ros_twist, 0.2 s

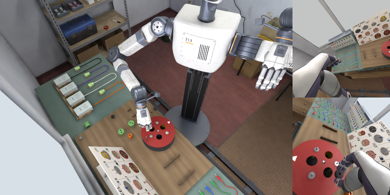R 453 -140 135, -1 0 -100, 77 64 -1, 19, tips 16 28 124, 24 63 125, 6 62 125, -10 42 56, -22 42 51. L 250 300 569, 0 0 -100, -100 0 0, 96, tips 15 12 123, 21 -106 124, 4 -106 125, -13 -107 122, -28 -104 102. Base. Camera 908 164 1177, -49 -32 -81, -46 89 -7

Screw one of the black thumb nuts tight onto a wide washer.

right_twist: {linear: {x: 0.128, y: 0.133, z: 0.011}, angular: {x: 0.02, y: -0.01, z: 0.40}}
right_gripper: {position: 0.004}
right_thumb: {thumb_x: 0.005, thumb_y: 0.006, thumb_z: -0.005}
right_index: {index_x: 0.000, index_y: 0.000, index_z: 0.000}
right_middle: {middle_x: 0.000, middle_y: 0.000, middle_z: 0.000}
right_ring: {ring_x: 0.000, ring_y: 0.000, ring_z: 0.000}
right_little: {little_x: 0.000, little_y: 0.000, little_z: 0.000}
left_twist: {linear: {x: 0.000, y: 0.000, z: 0.000}, angular: {x: 0.00, y: 0.00, z: 0.00}}
left_gripper: {position: 0.096}
left_thumb: {thumb_x: 0.000, thumb_y: 0.000, thumb_z: 0.000}
left_index: {index_x: 0.000, index_y: 0.000, index_z: 0.000}
left_middle: {middle_x: 0.000, middle_y: 0.000, middle_z: 0.000}
left_ring: {ring_x: 0.000, ring_y: 0.000, ring_z: 0.000}
left_little: {little_x: 0.000, little_y: 0.000, little_z: 0.000}
cmd_vel: {linear: {x: 0.000, y: 0.000}, angular: {z: 0.00}}
